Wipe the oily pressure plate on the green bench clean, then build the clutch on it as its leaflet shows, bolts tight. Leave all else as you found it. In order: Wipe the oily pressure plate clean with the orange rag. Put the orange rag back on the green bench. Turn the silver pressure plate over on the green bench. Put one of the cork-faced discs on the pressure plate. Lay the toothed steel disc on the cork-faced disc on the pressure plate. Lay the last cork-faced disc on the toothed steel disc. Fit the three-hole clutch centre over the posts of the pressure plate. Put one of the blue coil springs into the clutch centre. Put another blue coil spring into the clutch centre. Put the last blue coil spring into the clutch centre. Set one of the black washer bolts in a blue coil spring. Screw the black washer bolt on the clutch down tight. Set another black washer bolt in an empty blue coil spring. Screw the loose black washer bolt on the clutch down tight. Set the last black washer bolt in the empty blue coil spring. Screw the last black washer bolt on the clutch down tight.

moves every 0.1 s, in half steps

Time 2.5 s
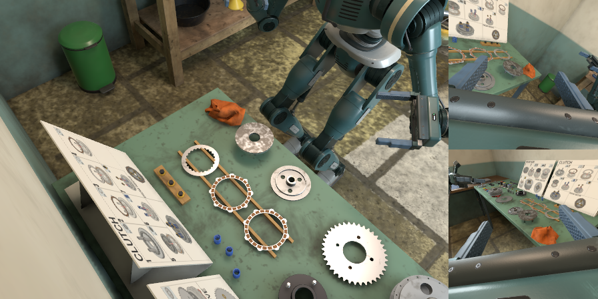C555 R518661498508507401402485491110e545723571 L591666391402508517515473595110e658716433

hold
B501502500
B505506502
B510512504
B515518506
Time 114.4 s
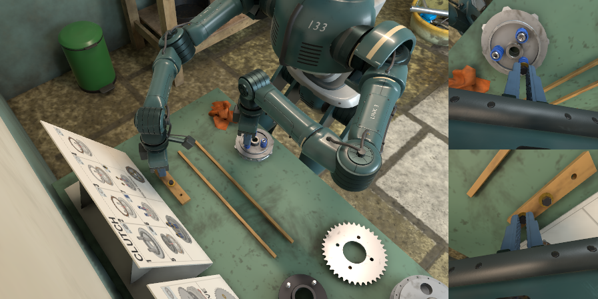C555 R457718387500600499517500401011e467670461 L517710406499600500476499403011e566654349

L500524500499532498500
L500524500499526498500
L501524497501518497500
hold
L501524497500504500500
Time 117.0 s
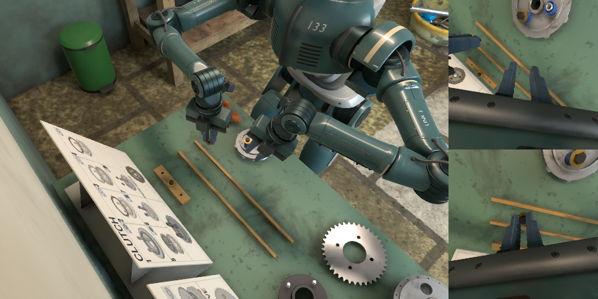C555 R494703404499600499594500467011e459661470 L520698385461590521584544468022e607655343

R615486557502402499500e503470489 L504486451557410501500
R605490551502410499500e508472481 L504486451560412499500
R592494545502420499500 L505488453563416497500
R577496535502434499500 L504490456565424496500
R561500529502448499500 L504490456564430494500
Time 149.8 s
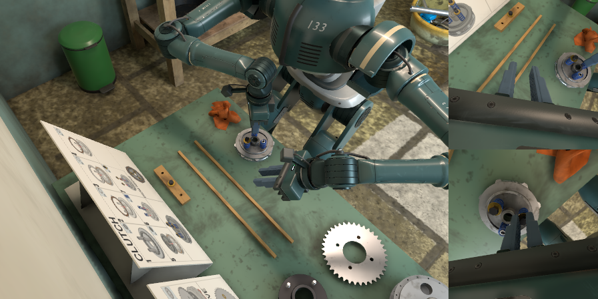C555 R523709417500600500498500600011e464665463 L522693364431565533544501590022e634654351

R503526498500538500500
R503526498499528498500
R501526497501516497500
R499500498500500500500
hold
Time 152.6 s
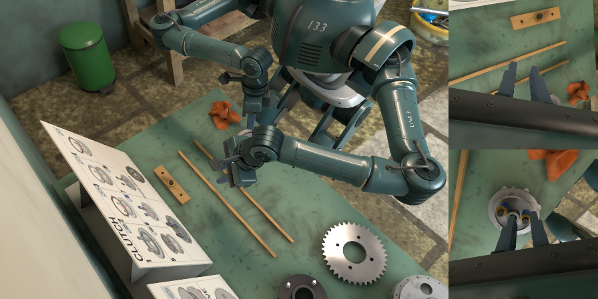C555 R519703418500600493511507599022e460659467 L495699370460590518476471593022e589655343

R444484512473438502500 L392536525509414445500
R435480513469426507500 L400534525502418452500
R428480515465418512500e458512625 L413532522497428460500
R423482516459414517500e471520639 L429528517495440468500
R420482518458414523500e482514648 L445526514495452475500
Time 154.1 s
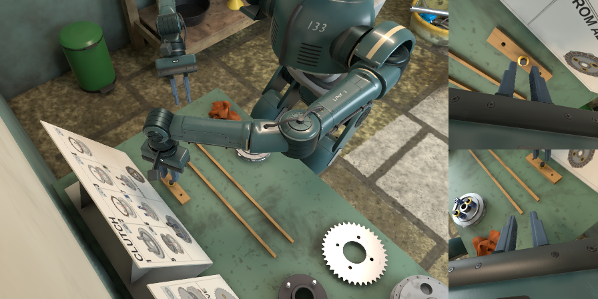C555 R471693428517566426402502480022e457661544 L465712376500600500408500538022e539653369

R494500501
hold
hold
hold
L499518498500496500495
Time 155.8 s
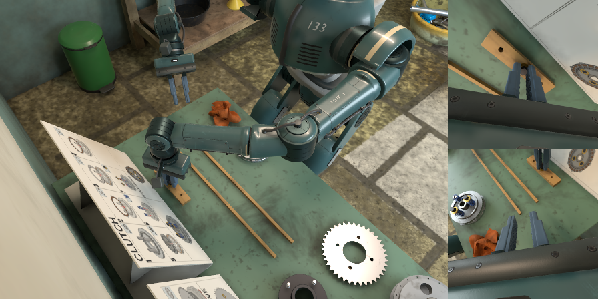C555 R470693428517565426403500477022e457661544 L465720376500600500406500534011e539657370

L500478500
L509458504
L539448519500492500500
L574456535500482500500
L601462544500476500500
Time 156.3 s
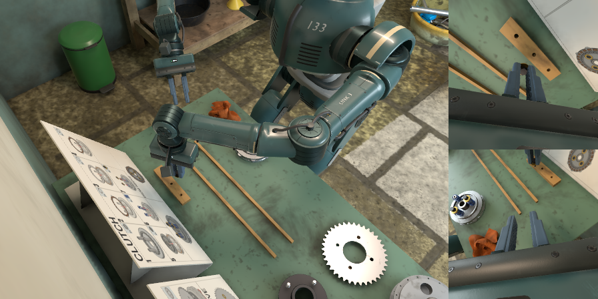C555 R470693428517565426403500477022e457661544 L470712379500600500405500530011e545652363

L615466552502474499500
L620470556502472499500
L623474557502470499500e568482457
L624478556501470497500e560482469
L624482556501470497500e555484472
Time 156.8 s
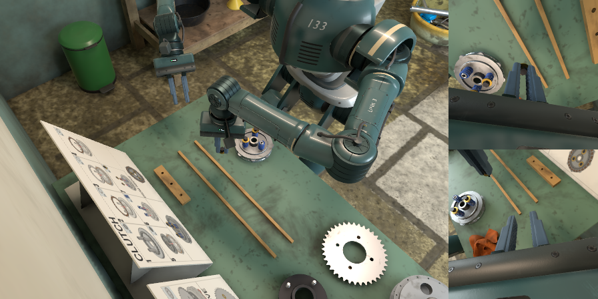C555 R470693428517565426403500477022e457660544 L503703394499600499400499504011e563647350

L622490555501472497500e549494477
L611492553502474499500e541494483
L584512539502480499500e525506492
L548520522502488499500e512508497
L522520513
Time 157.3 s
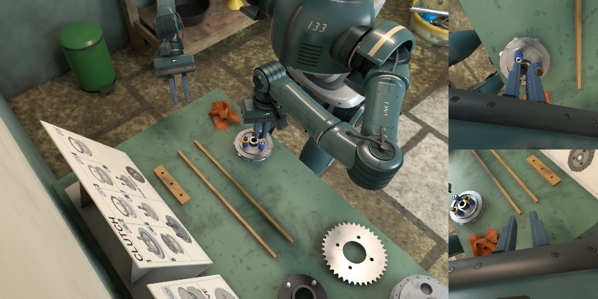C555 R470693428517565426403500477022e457661544 L526703405499600500401499484011e572647346

L508508505502498499500
R500500500
hold
L499502498
L499510498
L501516497499500498500
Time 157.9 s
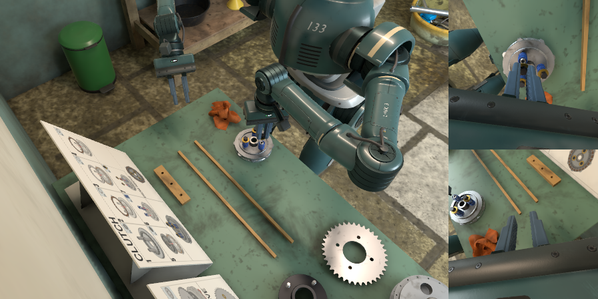C555 R470693428517565426403500477022e457661544 L527705406500600500401500483011e573648346

L501518497
L501516497
L500516500
L500516500
hold
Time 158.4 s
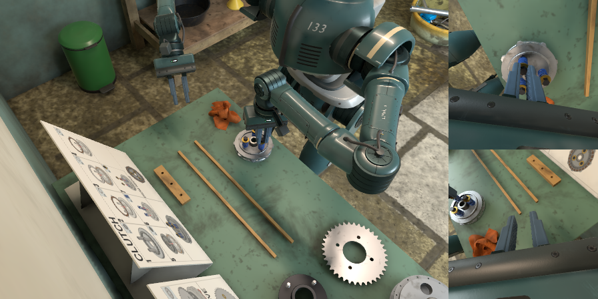C555 R470693428517565426403500477022e457661544 L528709405501600500401500483011e573651346

L500506500
hold
hold
L500506500500548500500
L500506500500596500500
L500506500500620500500e500496500
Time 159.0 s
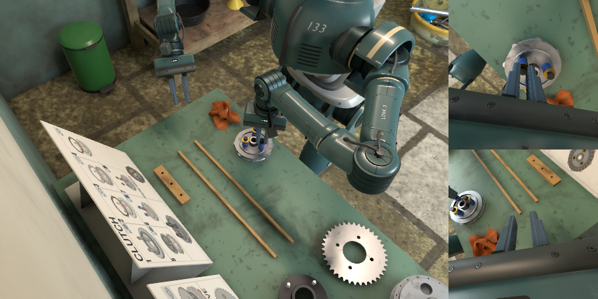C555 R470693428517565426403500477022e457661544 L528709405500600500403500526011e573651346

L500504500498622501500
L500504500498622501500
L500504500499622498500
L500504500499624498500
L500504500498622501500e500496500
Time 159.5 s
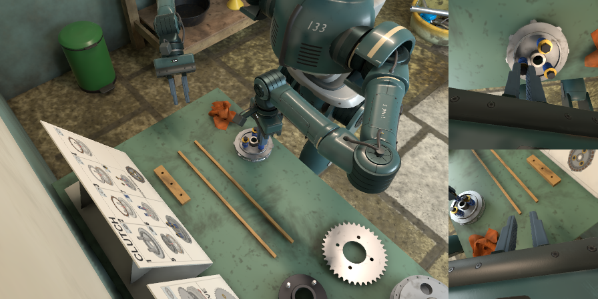C555 R470693428517565426403500477022e457661544 L527709405500600500478500598011e573650346

L500504500498622501500
L500504500497622499500
L500504500499622498500
L502504499499624498500e502496499
L502504499499624498500
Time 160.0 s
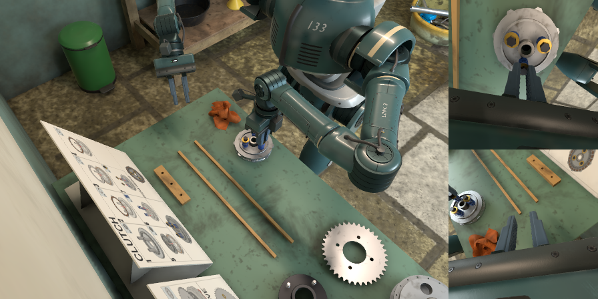C555 R470693428517565426403500477022e457661544 L527709406500600500576500565011e573649346

L502504499497622499500
L500504500497622499500e499494498
L500504500497622499500
L500502500499622498500
L499502498499624498500
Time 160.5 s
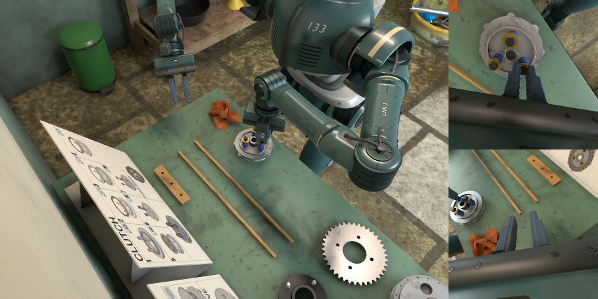C555 R470693428517565426403500477022e457661544 L528709406500600500596500474011e573648346

L499502498500624500500e502492499
R500500500 L499502498498622501500
L500502500497622499500
L500502500497622499500
L500502500499620498500
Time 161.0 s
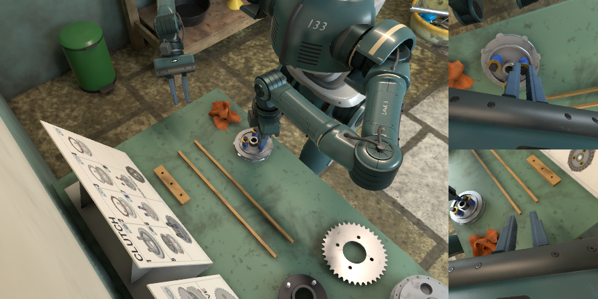C555 R470693428517565426403500477022e458660544 L528709405500600500509500400011e573647346

L500502500499620498500
L500502500499622498500
L500502500500614500500
L500502500500572500500
L500502500498528501500
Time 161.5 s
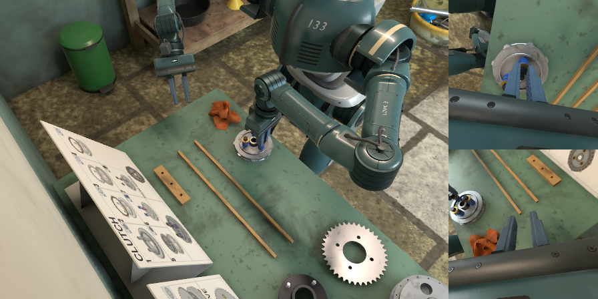C555 R470693428517565426403500477022e457660544 L528710405500600500431500428011e573647346

hold
hold
L500500500500500500500
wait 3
L500500500500500500510
L500500500500500500508
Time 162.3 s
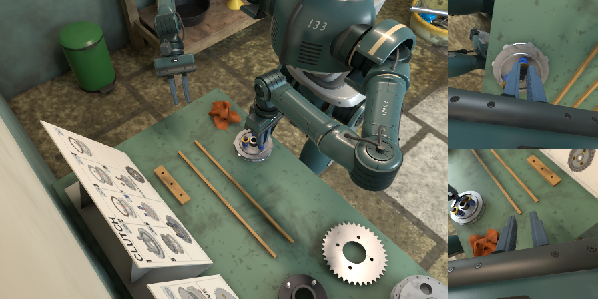C555 R470693428517565426403500477022e457660544 L528709405500600500430500429017e573647346

hold
hold
L500500500500496500500
L500498500500460500500
L500496500500414500500
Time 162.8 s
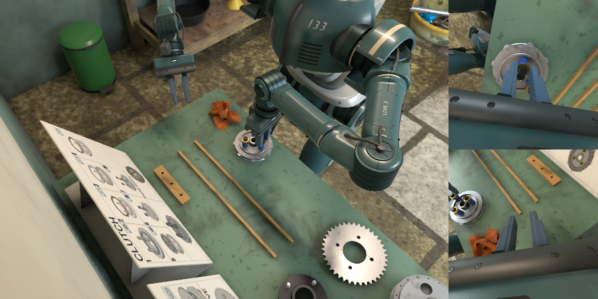C555 R470693428517565426403500477022e458660544 L528709405500600500438500422019e573647346

L500496500500386500500
L500498500501380502500
L500498500501378502500e502500499
L500500500500378500500
L500500500502378499500
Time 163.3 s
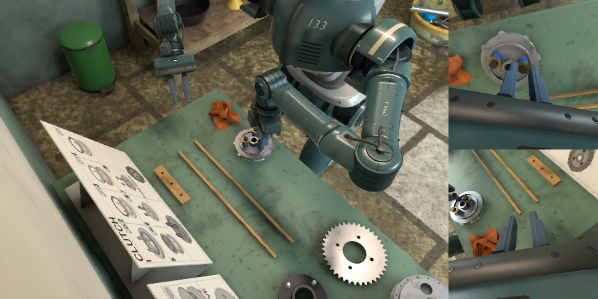C555 R470693428517565426403500477022e458659544 L528709405500600499538499407019e573648346

L501502502503378501500e500504500
L500500500501378502500
L500500500500378500500
L500500500500380500500e499502498
L500500500501378502500
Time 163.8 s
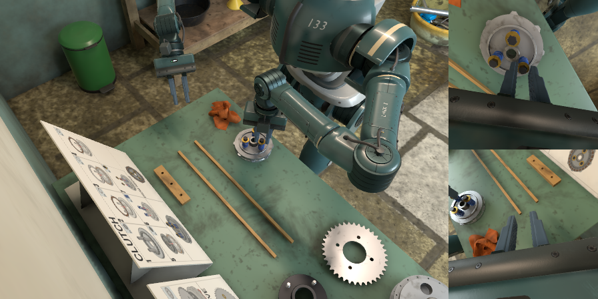C555 R470693428517565426403500477022e458660544 L528709405501600500600499491019e573649346

L500500500501380502500
L500500500501378502500
L500500500500378500500e499496498
L500500500500378500500
L500500500501378502500
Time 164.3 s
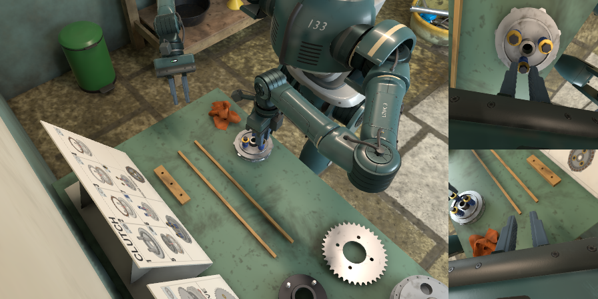C555 R470693428517565426403500477022e457660544 L528709405500600499563500577019e573649346

L500500500501378502500
L500500500501378502500
L500500500503380501500
L500500500503380501500e499500503
L500500500500380500500
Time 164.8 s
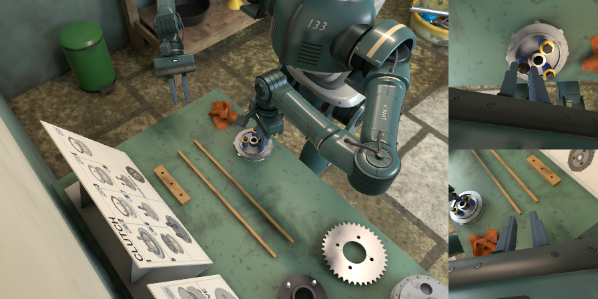C555 R470693428517565426403500477022e457660544 L528709405500600500451500587019e573651346

L498500501500378500500
L500500500500380500500
L500500500500418500500
L500500500500464500500
hold
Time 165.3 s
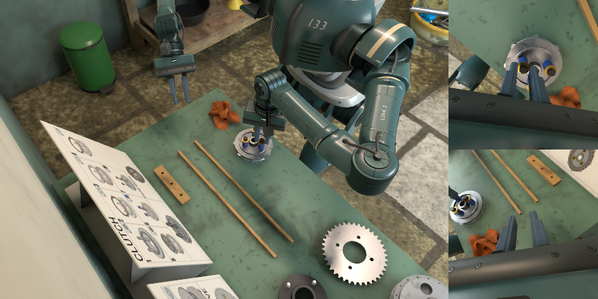C555 R470693428517565426403500477022e458659544 L528709405500600499403501526019e573653346

hold
L500500500500550500481e500494500
L500500500500598500500
L500500500500620500500
L500500500500620500500e502494499
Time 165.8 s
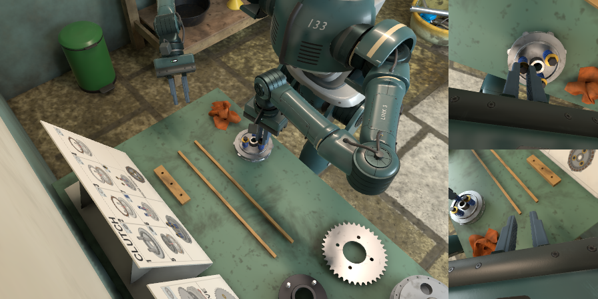C555 R470693428517565426403500477022e458660544 L527709405500600500430500571012e573652346

L500500500499620498500
L500500500497622499500
L500500500500622500500
L500500500500622500500e502490499
L500500500499620498500
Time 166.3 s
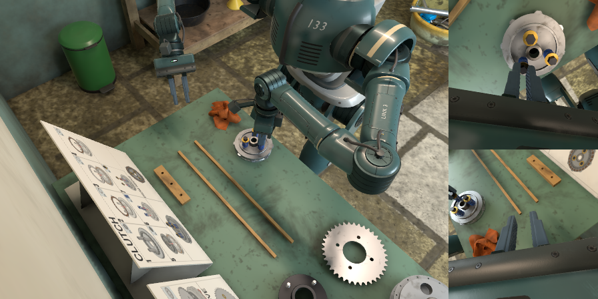C555 R470693428517565426403500477022e457660544 L527709405500600500530500595011e573650346

L500500500497622499500
L500500500500622500500
L500500500500622500500
L500500500499620498500e499494498
L500500500499620498500
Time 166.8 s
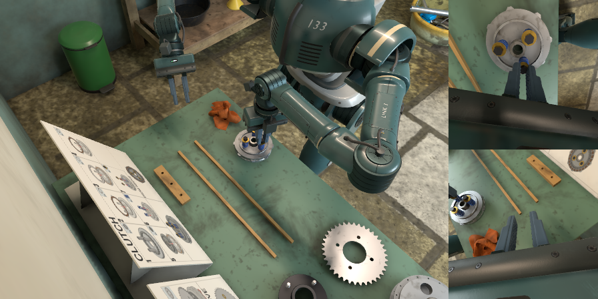C555 R470693428517565426403500477022e458660544 L527709405500600500599500517011e573649346

L500500500500622500500
L500500500500622500500
L500500500497622499500e499492498
L500500500497622499500
L500500500499620498500
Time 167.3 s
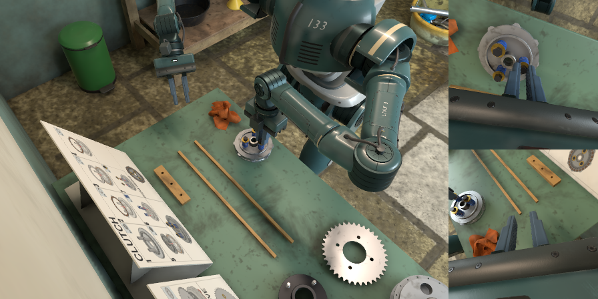C555 R470693428517565426403500477022e458659544 L527709405500600499561500421011e573648346

L500500500499622498500
L500500500500620500500
L500500500500622500500e499492503
L500500500499622498500
L500500500497606499510
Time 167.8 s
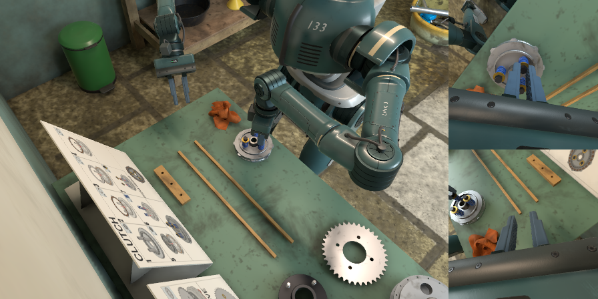C555 R470693428517565426403500477022e457661544 L527709405500600500468500405011e573647346

L500500500500522500508
L501500502500432500500
L500502500500384500500e501498497
L500502500501376502500
L500500500501376502500
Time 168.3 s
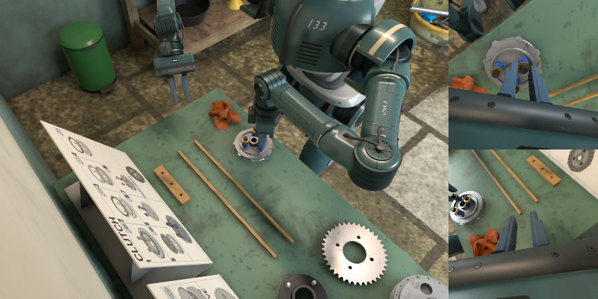C555 R470693428517565426403500477022e458660544 L527709405500600500502500400019e573648346

L500500500501376502500
L500500500500374500500
L502500499502374499500e500502500
L500500500503376501500
L500500500501376502500
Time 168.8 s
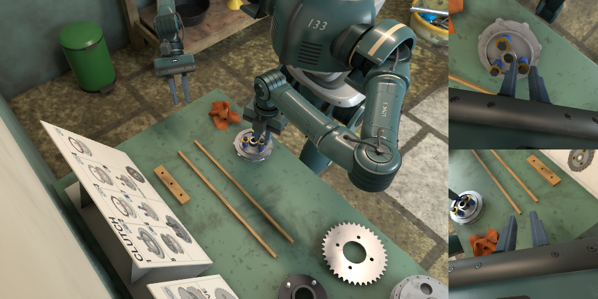C555 R470693428517565426403500477022e458660544 L528709405501600500586499449019e573649346

L500500500501376502500e500500500
L500500500500376500500
L500500500500374500500
L500500500501374502500
L500500500501374502500
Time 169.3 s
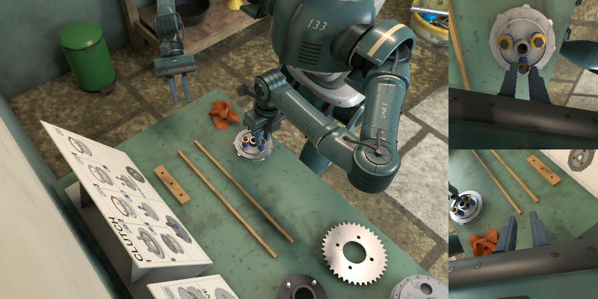C555 R470693428517565426403500477022e458660544 L528709405500600500577500564019e573650346

L500500500501376502500e500498500
L500500500500376500500
L500498500500376500500
L500500500503376501500
L500500500501374502500
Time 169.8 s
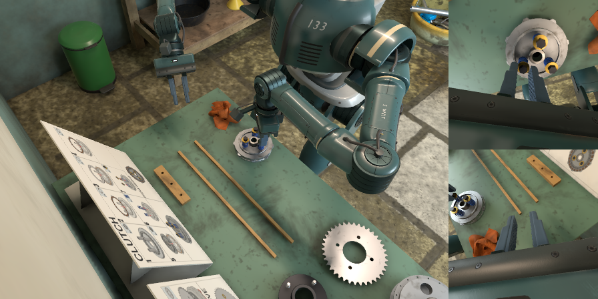C555 R470693428517565426403500477022e457660544 L528709405500600499487501599019e573651346

L500500500501376502500e502502499
L498500501500376500500
L500500500500374500500
L500500500501384502500
L500500500501426502500
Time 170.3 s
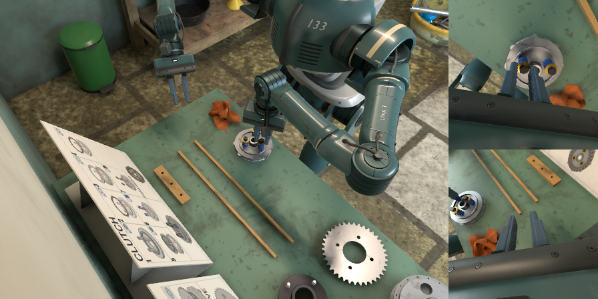C555 R470693428517565426403500477022e458660544 L528709405500600499405501532019e573653346

L500500500500470500500
hold
hold
L500500500500550500481e500490500
L500500500500600500500
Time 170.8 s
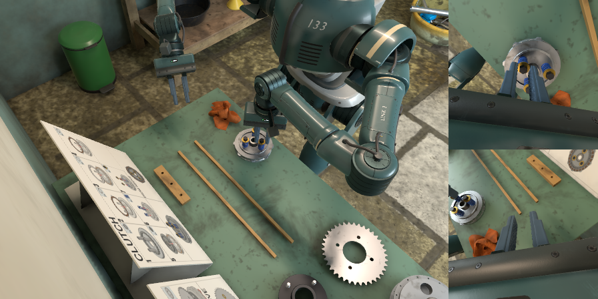C555 R470693428517565426403500477022e458660544 L527709405500600499402500521018e573652346

L500500500499624498500
L500500500499624498500
L500500500499624498500
L500500500500624500500e503494498
L500500500500624500500
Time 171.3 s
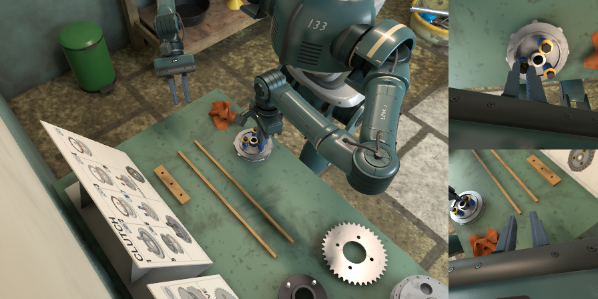C555 R470693428517565426403500477022e458660544 L528709405500600500476500597012e573651346

L500500500500626500500
L500500500499626498500
L500500500497624499500e499490498
L500500500498624501500
L500502500500624500500
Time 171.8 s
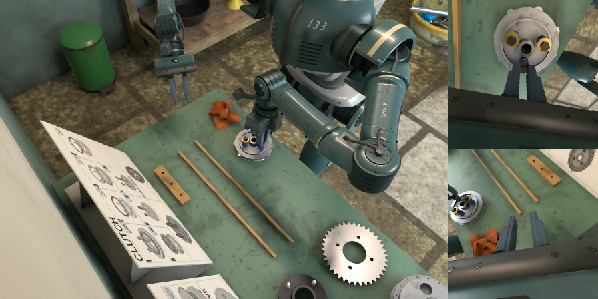C555 R470693428517565426403500477022e458660544 L527709405500600499577500564012e573650346

L501502502499626498500
L501502502499624498500
L501502502499624498500e499494498
L500502500499626498500
L500502500499626498500
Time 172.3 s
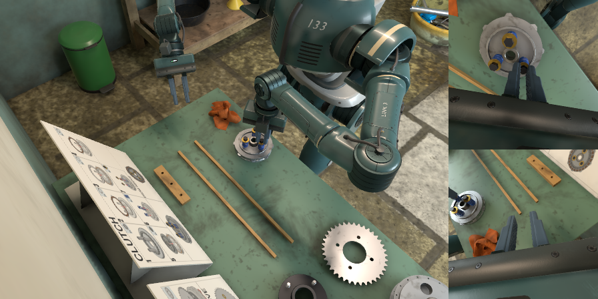C555 R470693428517565426403500477022e458660544 L527709405500600500591500458011e573649346

L500502500499624498500
L500502500500624500500e499492503
L500502500500624500500
L500502500499624498500
L500502500499626498500
